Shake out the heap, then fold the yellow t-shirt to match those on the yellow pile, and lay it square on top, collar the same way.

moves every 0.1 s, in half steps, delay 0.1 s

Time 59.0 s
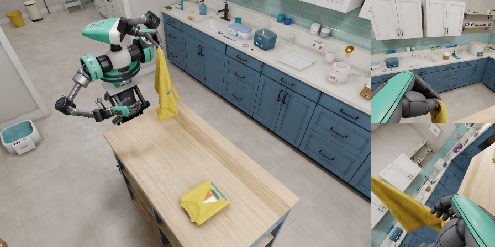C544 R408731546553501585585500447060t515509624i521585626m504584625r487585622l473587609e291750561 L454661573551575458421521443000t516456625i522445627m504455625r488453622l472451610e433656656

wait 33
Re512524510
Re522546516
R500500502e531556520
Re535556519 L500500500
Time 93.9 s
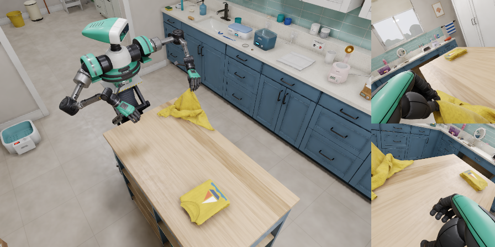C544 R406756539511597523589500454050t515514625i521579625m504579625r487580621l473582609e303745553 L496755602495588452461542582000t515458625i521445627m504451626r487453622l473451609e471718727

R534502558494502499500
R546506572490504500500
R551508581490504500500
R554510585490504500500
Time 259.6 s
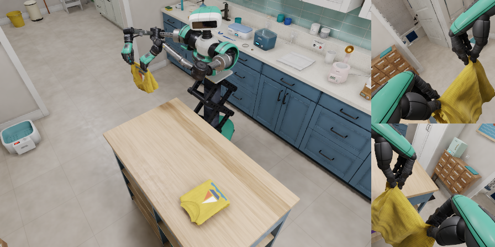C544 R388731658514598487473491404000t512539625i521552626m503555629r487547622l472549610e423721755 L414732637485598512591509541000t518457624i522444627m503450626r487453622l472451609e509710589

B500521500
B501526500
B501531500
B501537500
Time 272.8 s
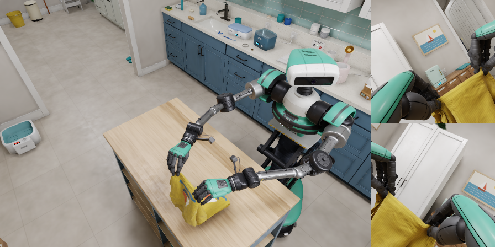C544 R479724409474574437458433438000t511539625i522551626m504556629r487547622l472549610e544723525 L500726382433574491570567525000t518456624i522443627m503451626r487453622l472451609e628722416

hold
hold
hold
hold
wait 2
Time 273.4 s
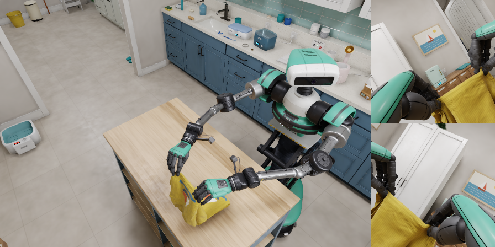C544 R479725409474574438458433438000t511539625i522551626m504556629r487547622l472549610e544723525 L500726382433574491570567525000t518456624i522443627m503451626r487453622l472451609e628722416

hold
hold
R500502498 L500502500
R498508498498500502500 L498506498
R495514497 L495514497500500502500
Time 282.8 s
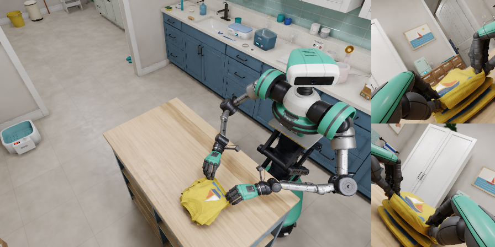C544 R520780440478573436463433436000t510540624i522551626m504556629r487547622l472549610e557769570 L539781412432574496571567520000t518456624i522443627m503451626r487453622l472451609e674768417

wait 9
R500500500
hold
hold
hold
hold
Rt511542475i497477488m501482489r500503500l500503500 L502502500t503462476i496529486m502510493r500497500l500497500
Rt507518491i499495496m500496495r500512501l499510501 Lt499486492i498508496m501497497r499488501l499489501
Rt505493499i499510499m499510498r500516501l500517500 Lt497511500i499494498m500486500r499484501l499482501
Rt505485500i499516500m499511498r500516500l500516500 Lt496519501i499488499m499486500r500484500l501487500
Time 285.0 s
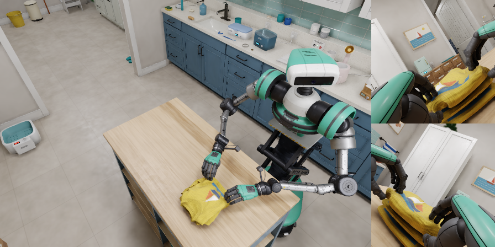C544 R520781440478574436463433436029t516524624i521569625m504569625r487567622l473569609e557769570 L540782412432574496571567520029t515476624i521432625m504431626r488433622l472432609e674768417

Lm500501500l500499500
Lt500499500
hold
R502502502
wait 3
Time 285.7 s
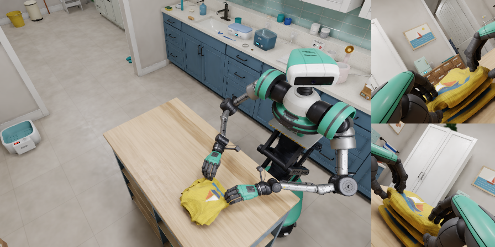C544 R520781440478574436463433436026t515526624i521567625m504568625r487568622l473570609e557770570 L540782412432574496571567520026t515474624i521433625m504432625r488432622l472430609e674768417

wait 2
R505488505 L507490503
R509476513 L515476505
R512460520502500500500 L524460507500500498500e520478479
R513450524505502497500e478468523 L526450509501500494500e519468474
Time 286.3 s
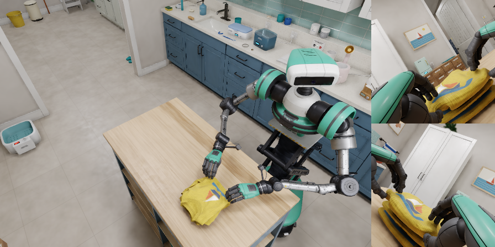C544 R521778442479574436463433436026t515526624i521567625m504568625r487568622l473570609e557769571 L541779412432574496571567521026t515474624i521433625m504432625r488432622l472430609e675767416

R507446523513504493500 L526446505503496487500e510458467
R500448520518506488500 L521448502506494478500e499452467
R498454519524506487500 L518452500507494474500e489450468
R496452519524506487500 L518452500507494472500
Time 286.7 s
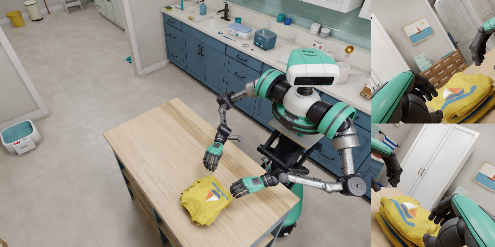C544 R522768447481580444457442431026t515526624i521567625m504568625r487568622l473570609e551761574 L547768413441581496578558525026t515474624i521433625m504432625r488432622l472430609e677759410

R494458522524508487500 L518456498507494472500
R490458522524508487500 L516458497505494473500
R488464523524508487500 L513464495505494474500
R486470521524506487500 L513468495507494474500
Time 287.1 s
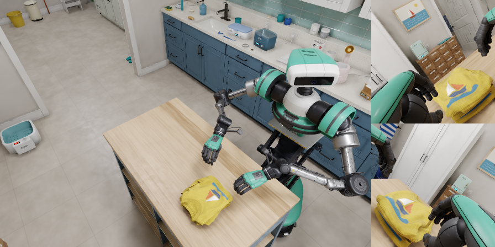C544 R521759452486590459449458425026t515526624i521567625m504568625r487568622l473570609e545753572 L551760413457590497586541531026t515474624i521433625m504432625r488432622l472430609e673751405

R486476519524506487500 L511476492507494474500
R485482517522506487500 L509480492505494476500
R489490515516506490500 L505488495504494481500
R492496510511504494500 L504492497502496487500
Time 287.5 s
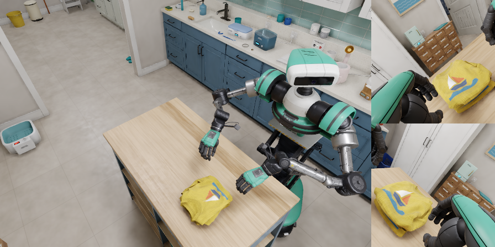C544 R518756456493597475442475422026t515526624i521567625m504568625r487568622l473570609e542747567 L553756411473596500590525537026t515474624i521433625m504432625r488432622l472430609e667745404

R497498507 L502498498501498494500
R498498502
hold
hold
hold
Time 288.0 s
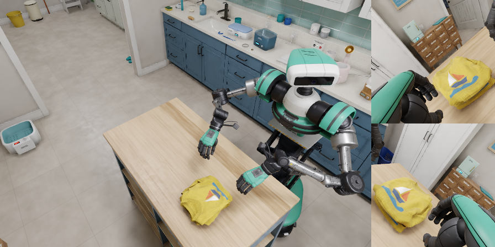C544 R518755457495597478441479422026t515526624i521567625m504568625r487568622l473570609e541746566 L554755411477597500590521538026t515474624i521433625m504432625r488432622l472430609e665744404

hold
R500500500 L498500500
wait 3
Rt504502501i501504501m500501500
Rt527514498i502523500m500513504r500505501l499501500
Rt546533486i503548492m499542503r498527502l497510500
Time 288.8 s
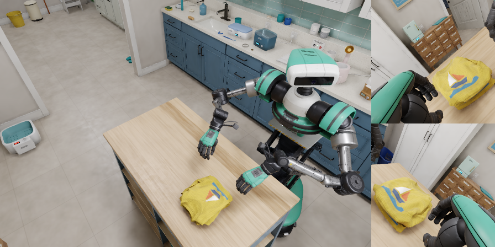C544 R518755457495597478441479422027t516526624i521568626m504568625r487568622l473570609e541746566 L553755411477597500590521538026t515474624i521433625m504432625r488432622l472430609e665744404

Rt545550469i504558480m500569487r497554493l492526495
Rt520557458i503545477m501564476r496563478l490541485
Rt493547464i502527480m501536479r498542479l492536481
Rt490525479m500513489l496521486
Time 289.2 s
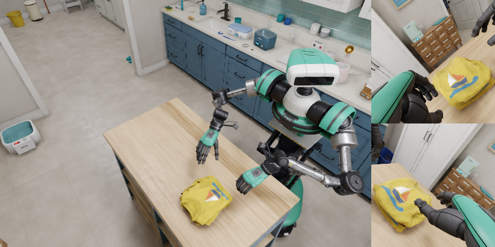C544 R518755457495597478441479422042t571577595i525630609m504637617r484622615l465598604e541746566 L553755411477597500590521538026t515474624i521433625m504432625r488432622l472430609e665744404

Rt491509493i501506494m500507493r499509491l499508493
Rt494503499l499506494
Rt495502500m500502497 Lt504498500i500496501
Ri500500499r500501499 Lt527487498i501476501m500488503r500494501l500499500
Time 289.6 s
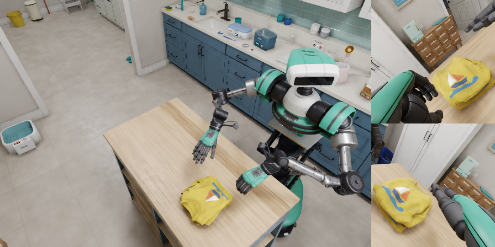C544 R518755457495597478441479422031t558603574i527644597m504653603r482644598l461620588e541746566 L553755411477597500590521538026t515474624i521433625m504432625r488432622l472430609e665744404

Lt546467485i503452492m499458502r498473502l497490500
Lt545450469i504443480m500430487r496446493l492474495
Lt520443458i504452473m501435476r496437478l490459485
Lt495454463m501464480r497458479l492464481
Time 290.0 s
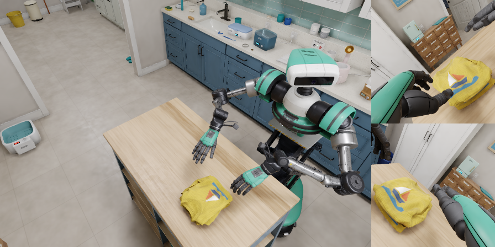C544 R518755457495597478441479422029t556604574i527643596m504653602r482645597l460623585e541746566 L553755411477597500590521538042t563443611i524385618m503387627r485402623l469418608e665744404

Ri500500501 Lt485473479i502488489m500488490l496479485
Lt493491492m500493493r499492492l499492493
Lt495496498l499495495
Re495484505 Li500499499l499496496
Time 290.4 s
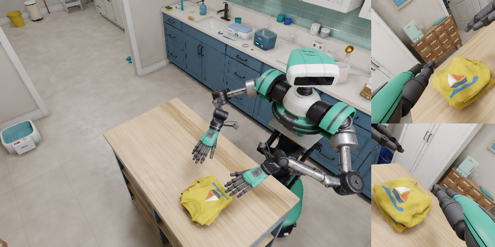C544 R518755457495597478441479422029t556604574i527644597m504653602r482645597l460623585e541746566 L553755411477597500590521538029t559398574i527357598m504350606r482359601l461382590e665744404

Ri500500499e489462515 Lt497499501l499497497
Re488450519
Ri500500499e487448517
Re489448517
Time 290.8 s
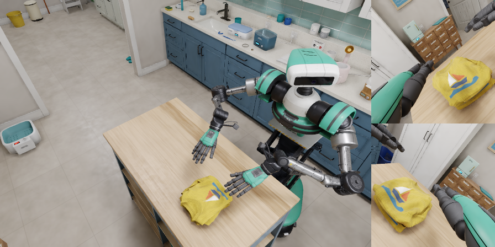C544 R518755457494597478441479422029t556604574i527643597m504653602r482645597l460623585e539740568 L553755411477597500590521538030t556396574i527356597m504346602r482356598l460377585e665744404

Re491448514
R498498500e494448511 Lt501500500
R496502503e496458511 L502500498500502500500
R491504508500496500500e500478512 L504504491500504500500t499500500
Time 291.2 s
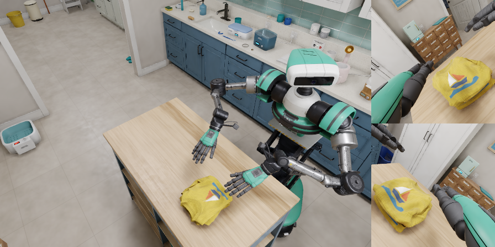C544 R517755457494597478441479422029t556604574i527643596m504653602r482645597l460623585e537729571 L553755410477597500590521538030t556396575i527356597m504346602r482356598l460377585e665744404

R484510513502490502500e503496514 L506510480500506498500t497499500
R473514520502484502500e504500522 L508514470498510498500
R466522525502480502500 L510522461498516498500t499499500
R455526532503476504500 L511526453496520499500t501500500
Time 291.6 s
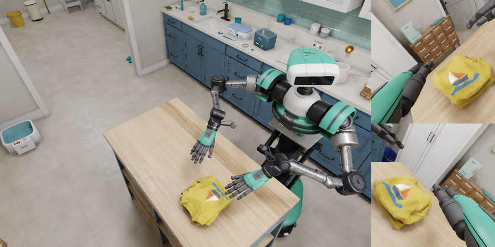C544 R514757459495598479446479418029t556604574i527643596m504653602r482645597l460623585e538726574 L555757407478598500592520534029t554396575i527356597m504346602r482356598l460377585e667744403

R453530530503472504500 L511528447496522499500
R451534530503470504500 L510534447496522499500t501500500
R454536526503470504500 L508536449496522499500t502501500
R455538521503470504500 L505536454496522499500t499500500
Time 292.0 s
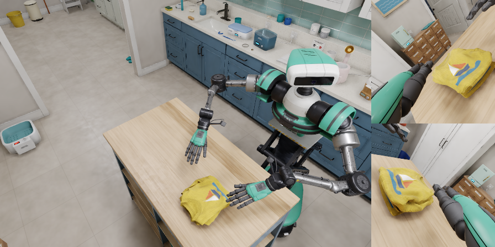C544 R505763465497598480463480409029t556604574i527643596m504653602r482645597l460623585e539728578 L557764397480598501596520519030t556396574i527356597m504346602r482356598l460377585e671744403

R459538517503470504500 L504538458496522499500
R464538512503468504500 L498538462495522497500t499500500
R466540505505468505500 L495540464497524496500
R469542498503470505500 L494540469498524498500t501500500
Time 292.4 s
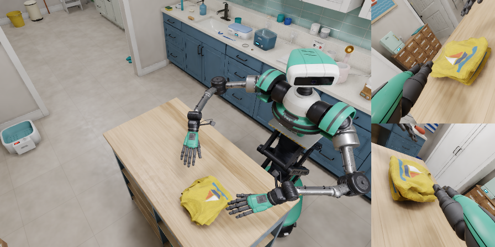C544 R497771469499598482484482403029t556604574i527643596m504653602r482645597l460623585e538731576 L558772388482598501598518503030t555396574i527356597m504346602r482356598l460377585e671745403

R473544495503470504500 L492542471498522498500
R474544493502470502500 L490544471498522498500
R474546491504468501500 L488544472500524498500
R473548489504468501500 L487546474500524498500t501500500
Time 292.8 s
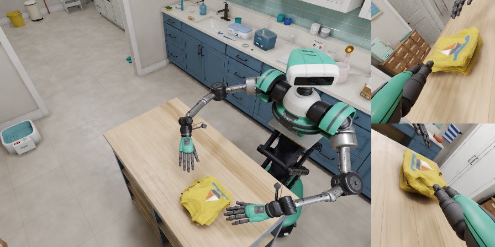C544 R491780468501599483506483402029t556604574i527643596m504653602r482645597l460623585e538736565 L556780382484599502598516486030t556396574i527356597m504346602r482356598l460377585e664747405

R475546487502472502500 L485544477498522498500
R477542488502476502500 L486542482498518498500t499500500
R482534491502480502500 L489532486498514498500t497499500
R489522494502486502500 L492524491500512498500
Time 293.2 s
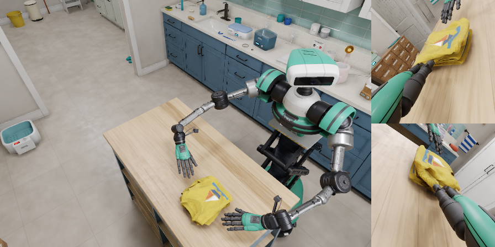C544 R486790466504599486526485405029t556604574i527643596m504653602r482645597l460623585e539738547 L553790377486599505595515471030t557397574i527356597m504346602r482356598l460377585e653747408

R495514497502492502500e523474414 L495514495500508500500t499499500
R498506500e517482445 Lt501500500
R500502502
R501502504500500500500 Lt501500500
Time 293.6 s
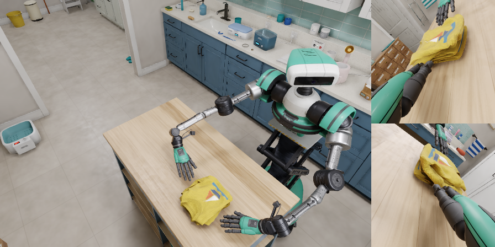C544 R485794464504599487534486407029t556604574i527643596m504653602r482645597l460623585e543734530 L552793375487599506593514465030t555396574i527356597m504346602r482356598l460377585e647746410

R498500502 Lt501501500
Lt499500500
Lt497499500
Re503496493 L500500500t494498500
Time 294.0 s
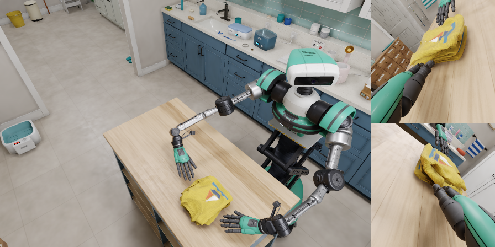C544 R485794465504599487534486407029t556604574i527643596m504653602r482645597l460623585e543734530 L552793376487599505593514466031t557397574i527356597m504346602r482356598l460377585e647746410

L498502502t498499500
R502502498 L495506503t502501500
R505506493e500510512 L493508506t503501500
R508508488 L491510506
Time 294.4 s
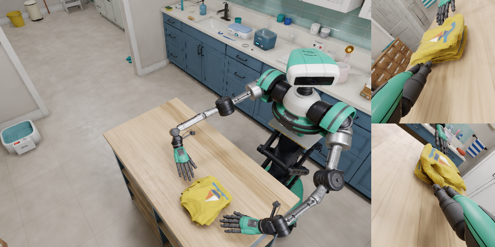C544 R485794465504599487534486407029t556604574i527643596m504653602r482645597l460623585e544733529 L552794376487599505593514466029t554395574i527356597m504346602r482356598l460377585e647746410

R510506488 L489510508
R511502485 L487508509
R512500487 L487504509
R512498487 L486500511
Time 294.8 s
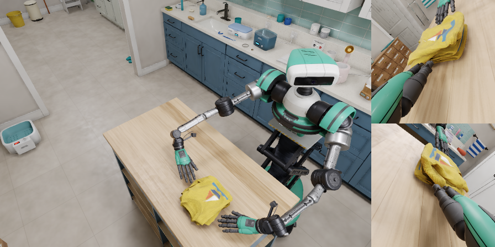C544 R487795462505599487534486407029t556604574i527643596m504653602r482645597l460623585e543736531 L550796377487599505593514466030t555396574i527356597m504346602r482356598l460377585e645746411

R511496485 L486500511
R513494485 L486500511
R513494485 L488500511
R511494485 L488496511
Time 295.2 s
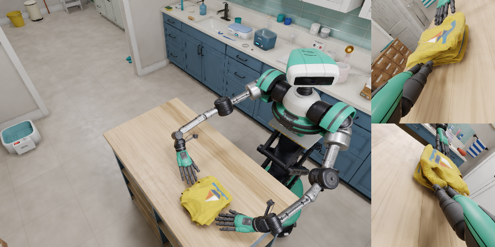C544 R489795459504599487534486407029t556604574i527643596m504653602r482645597l460623585e542738534 L547796379487599505593514466030t555396574i527356597m504346602r482356598l460377585e642746412

R510492488 L488494511
R510492488 L489494508
R507494493 L493494507
R505496495
